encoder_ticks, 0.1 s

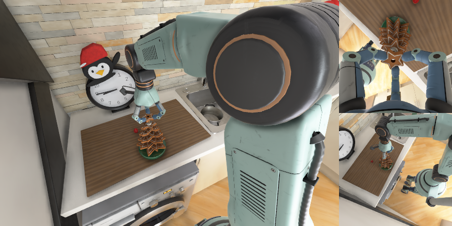R joints -5 9 96 0 69 77, 447 42 1132, -1 1 -100, 31 -95 -1, 31, tips 0 -27 133, 19 11 132, -19 11 132. Torso joints 282. Base. Camera 45 170 1539, 64 -36 -68, -49 -87 0
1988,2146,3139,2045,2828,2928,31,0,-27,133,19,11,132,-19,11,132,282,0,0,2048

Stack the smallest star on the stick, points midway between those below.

1988,2149,3147,2045,2817,2928,16,0,-21,130,19,8,131,-18,7,131,282,0,0,2048
